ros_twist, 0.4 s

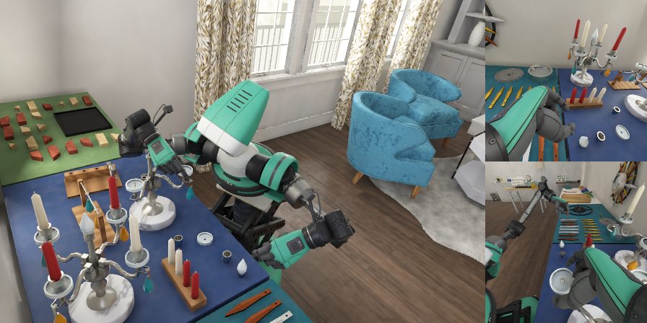R 444 -17 243, -50 33 -80, 57 82 -2, 44, tips 16 7 124, 15 87 125, 7 44 73, -10 41 63, -22 40 57. L 552 370 202, -13 -68 -72, -98 19 0, 14, tips 15 -26 124, 16 -68 126, 6 -43 74, -10 -40 66, -21 -39 59. Base. Camera 1167 648 891, -73 -44 -52, -56 82 9

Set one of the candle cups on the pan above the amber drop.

right_twist: {linear: {x: 0.024, y: -0.017, z: 0.041}, angular: {x: 0.00, y: 0.00, z: 0.00}}
right_gripper: {position: 0.044}
right_thumb: {thumb_x: 0.000, thumb_y: 0.000, thumb_z: 0.000}
right_index: {index_x: 0.000, index_y: 0.000, index_z: 0.000}
right_middle: {middle_x: 0.000, middle_y: -0.001, middle_z: 0.002}
right_ring: {ring_x: 0.000, ring_y: 0.001, ring_z: 0.003}
right_little: {little_x: -0.001, little_y: 0.000, little_z: 0.003}
left_twist: {linear: {x: 0.000, y: 0.000, z: 0.000}, angular: {x: 0.00, y: 0.00, z: 0.00}}
left_gripper: {position: 0.015}
left_thumb: {thumb_x: 0.000, thumb_y: 0.000, thumb_z: 0.000}
left_index: {index_x: 0.000, index_y: 0.000, index_z: 0.000}
left_middle: {middle_x: 0.000, middle_y: 0.000, middle_z: 0.000}
left_ring: {ring_x: 0.000, ring_y: 0.000, ring_z: 0.000}
left_little: {little_x: 0.000, little_y: 0.000, little_z: 0.000}
cmd_vel: {linear: {x: 0.000, y: 0.000}, angular: {z: 0.000}}
